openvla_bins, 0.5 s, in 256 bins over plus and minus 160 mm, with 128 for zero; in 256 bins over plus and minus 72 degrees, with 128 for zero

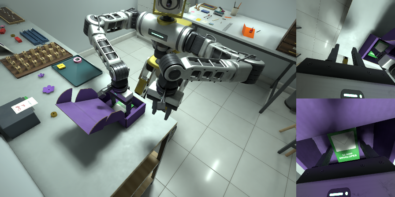R -129 40 778, -9 68 72, -78 -50 38, 86. L 47 56 611, -9 69 72, -88 -40 27, 40. Base. Camera 618, 9 -69 -72

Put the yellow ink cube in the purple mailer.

131 106 105 128 128 128 201 128 128 128 128 128 128 92 128 128 128
